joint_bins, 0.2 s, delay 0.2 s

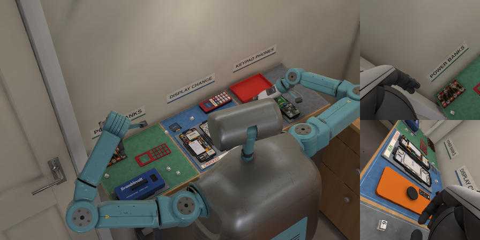R joints 87 90 -90 107 118 -49 -65, 431 -392 52, 16 -3 -99, 42 91 4, 5, tips 18 33 107, 18 61 108, 7 44 74. L joints 121 69 -67 123 91 -101 52, 413 299 324, 0 0 -100, -100 0 0, 96, tips 15 12 123, 21 -106 124, 4 -106 125. Torso joints 285. Base. Camera -590 612 1551, 58 -33 -74, -53 -84 -4

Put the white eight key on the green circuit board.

144 104 113 134 76 135 214 13 128 128 128 128 128 128 128 128 128 128 128 128 128 128 128 128 255 128 128 128 128 128 128 128 128 128 128 128 128 128
